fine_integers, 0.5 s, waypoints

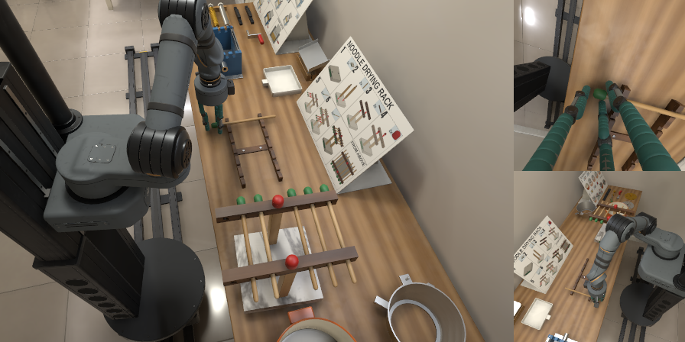R 307 354 21, 0 -1 -100, 36 93 -1, 38. Base. Camera 358 -462 900, 7 57 -82, 100 -8 3
30696,35363,2066,5825,30868,-146,3791,0,0,0

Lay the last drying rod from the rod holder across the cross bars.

30691,35369,2178,5824,30867,-140,0,2,-61,-3
